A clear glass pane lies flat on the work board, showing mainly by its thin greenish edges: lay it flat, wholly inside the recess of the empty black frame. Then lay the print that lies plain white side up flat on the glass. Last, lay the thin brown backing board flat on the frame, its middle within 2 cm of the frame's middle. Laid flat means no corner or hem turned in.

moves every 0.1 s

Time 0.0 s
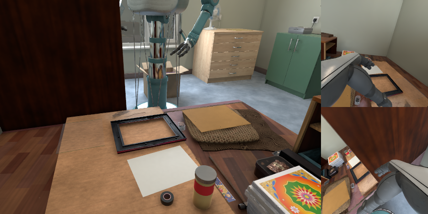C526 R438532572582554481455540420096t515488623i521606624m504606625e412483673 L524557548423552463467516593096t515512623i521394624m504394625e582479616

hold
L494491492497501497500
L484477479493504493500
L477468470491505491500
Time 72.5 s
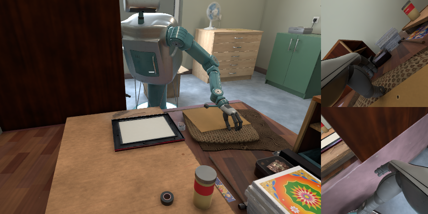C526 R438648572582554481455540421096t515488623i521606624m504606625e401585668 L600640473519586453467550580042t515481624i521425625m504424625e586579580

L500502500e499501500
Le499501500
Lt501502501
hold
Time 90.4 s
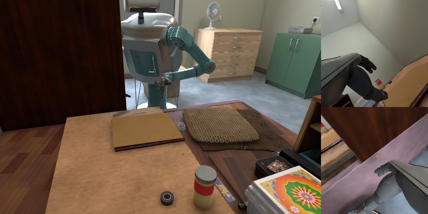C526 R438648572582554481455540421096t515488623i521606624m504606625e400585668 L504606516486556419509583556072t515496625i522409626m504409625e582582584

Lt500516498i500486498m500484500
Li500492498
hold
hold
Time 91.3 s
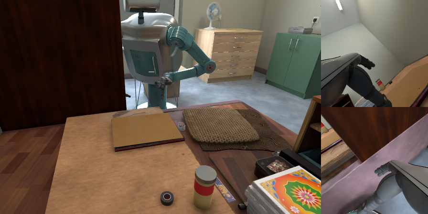C526 R438648572582554481455540421096t515488623i521606624m504606625e401585668 L504606516486556418509583555096t515512623i521397625m504394625e583582584

hold
hold
hold
hold
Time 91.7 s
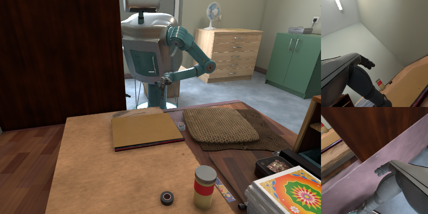C526 R438648572582554481455540421096t515488623i521606624m504606625e401585668 L504606516486556418509583555096t515512623i522397625m504394625e583582584

hold
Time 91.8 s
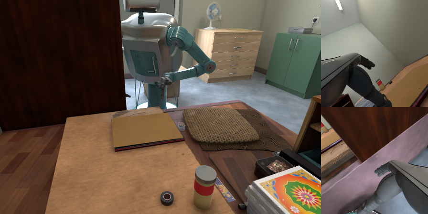C526 R438648572582554481455540421096t515488623i521606624m504606625e401585668 L504606516486556418509583555096t515512623i522397625m504394625e583582584

hold
hold
hold
hold
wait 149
done
